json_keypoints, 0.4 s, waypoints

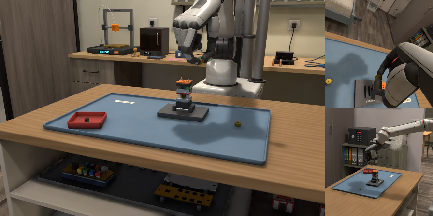R 675 81 170, -2 2 -100, 91 -40 -3, 3, tips 24 48 154, 26 83 157, 9 63 92, -15 60 82, -31 58 74. Base. Camera 1500 342 312, -87 -40 -30, -42 91 1
{"arm": {"points": [678.0, 79.1, 290.3, 664.4, 86.2, 170.7, 685.9, 76.7, 170.0], "thumb": [24.2, 48.4, 154.3], "index": [25.9, 83.0, 156.7], "middle": [9.2, 63.3, 91.7], "ring": [-14.6, 59.5, 81.9], "little": [-30.7, 58.5, 74.1]}, "base": [0.0, 0.0, 0.000]}

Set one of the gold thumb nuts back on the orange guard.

{"arm": {"points": [653.2, 13.5, 263.5, 641.2, 21.8, 144.0, 657.1, 9.7, 143.2], "thumb": [24.6, 52.0, 153.1], "index": [26.4, 79.7, 155.3], "middle": [9.2, 63.4, 91.7], "ring": [-14.9, 59.9, 81.7], "little": [-30.1, 58.4, 74.0]}, "base": [-0.4, 0.0, 0.000]}
